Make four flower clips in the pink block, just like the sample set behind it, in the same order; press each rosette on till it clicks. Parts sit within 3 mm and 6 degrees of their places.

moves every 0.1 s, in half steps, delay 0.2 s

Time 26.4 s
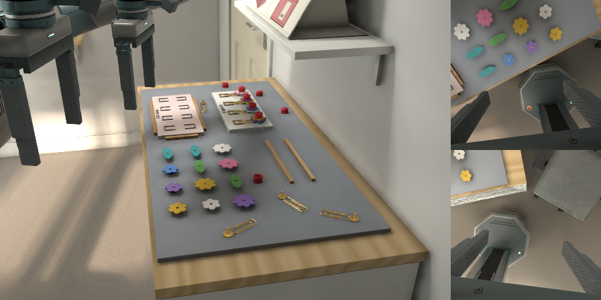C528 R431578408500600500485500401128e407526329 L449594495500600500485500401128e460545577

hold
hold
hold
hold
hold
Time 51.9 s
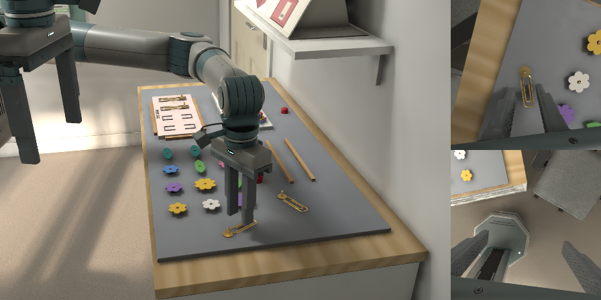C528 R431578408500600500485500401128e407527329 L503643448500600500436500577035e473579528

L498514504499502502500
L497530505
L499540506
L499536506
L498524504
hold
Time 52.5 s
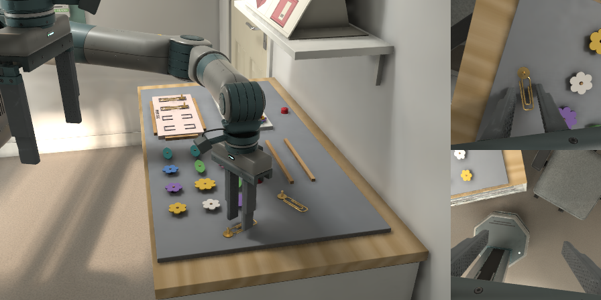C528 R431578408500600500485500401128e407527329 L503647448499600500436500577035e473582528

hold
hold
hold
L497500501500502500483
hold
hold
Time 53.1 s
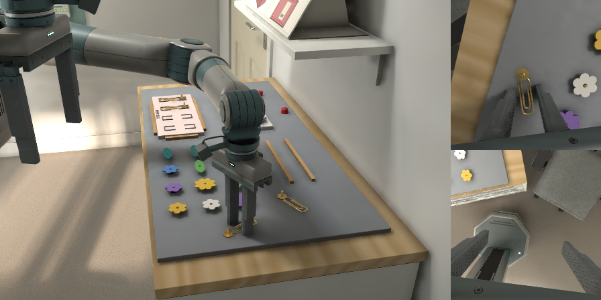C528 R431578408500600500485500401128e407527329 L503650448500600500436500577035e473583528

hold
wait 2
L496476503e502480501
L497452507500498500500
L492424527500486500500
L481416553500472500500
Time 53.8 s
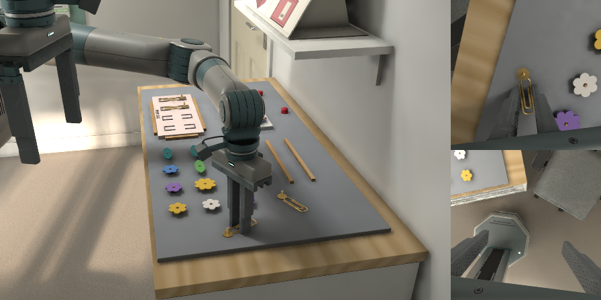C528 R431578408500600500485500401128e407527329 L503650448499600500437500578021e473583528

L472432586500454500500
L463458611500440500500
L459482627499432502500
L457492632499428502500
L456496634501428503500e468508627
